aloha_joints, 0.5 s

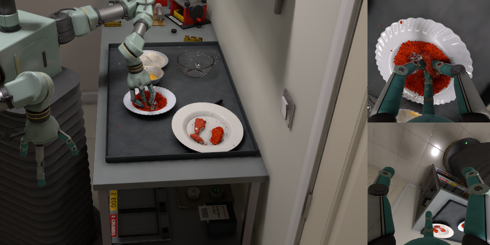R joints 114 61 -94 113 -117 127 68, 417 -321 229, 0 0 -100, -50 86 0, 142, tips 0 -82 147, 71 41 147, -71 41 147. L joints 98 68 -114 142 -142 94 -61, 350 311 33, 20 7 -98, -32 -94 -13, 14, tips 0 16 148, 12 -9 147, -12 -8 147. Torso joints 376. Base. Camera 1189 -1067 1108, -35 73 -59, 89 46 3
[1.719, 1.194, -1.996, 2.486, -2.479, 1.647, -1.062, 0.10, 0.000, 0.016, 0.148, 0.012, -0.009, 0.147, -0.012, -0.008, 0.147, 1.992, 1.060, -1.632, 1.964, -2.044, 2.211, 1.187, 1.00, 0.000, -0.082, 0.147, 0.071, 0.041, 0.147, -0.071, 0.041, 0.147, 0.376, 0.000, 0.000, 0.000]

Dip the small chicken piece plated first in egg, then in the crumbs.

[1.829, 1.254, -2.044, 2.380, -2.245, 1.571, -1.818, 0.00, 0.000, 0.010, 0.145, 0.006, -0.004, 0.145, -0.006, -0.003, 0.145, 1.992, 1.060, -1.632, 1.963, -2.044, 2.211, 1.187, 1.00, 0.000, -0.083, 0.147, 0.071, 0.041, 0.147, -0.071, 0.041, 0.147, 0.376, 0.000, 0.000, 0.000]
